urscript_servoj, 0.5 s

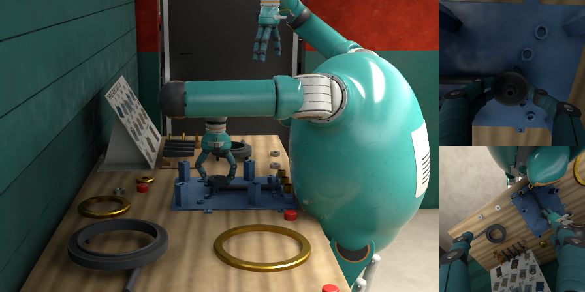R joints 113 54 -46 111 128 -114 6, 287 -102 403, 0 0 -100, 0 100 0, 126, tips 0 -75 146, 12 74 147, -12 74 147. L joints 87 53 -83 120 -96 78 114, 356 115 48, -2 1 -100, 88 48 -1, 48, tips 0 32 145, 12 -34 147, -12 -32 146. Torso joints 482. Base. Camera -436 1548 628, 46 -84 -28, -88 -48 0
servoj([1.9796, 0.9504, -0.7947, 1.9390, 2.2266, -1.9949, 0.1051]) # right
rq_move(0) # right
set_thumb([0.000, -0.075, 0.146]) # right
set_index([0.012, 0.074, 0.147]) # right
set_middle([-0.012, 0.074, 0.147]) # right
servoj([1.5110, 0.9314, -1.4491, 2.1031, -1.6716, 1.3700, 1.9978]) # left
rq_move(158) # left
set_thumb([0.000, 0.032, 0.145]) # left
set_index([0.012, -0.034, 0.147]) # left
set_middle([-0.012, -0.032, 0.146]) # left
set_torso([0.482])
set_base([0.000, 0.000, 0.0000])

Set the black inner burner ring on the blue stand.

servoj([1.9802, 0.9507, -0.7943, 1.9397, 2.2274, -1.9949, 0.1059]) # right
servoj([1.5044, 0.9300, -1.4492, 2.0982, -1.6732, 1.3666, 1.9931]) # left
rq_move(187) # left
set_thumb([0.000, -0.005, 0.129]) # left
set_index([0.012, -0.001, 0.136]) # left
set_middle([-0.012, -0.003, 0.137]) # left
set_base([0.000, 0.000, 0.0002])
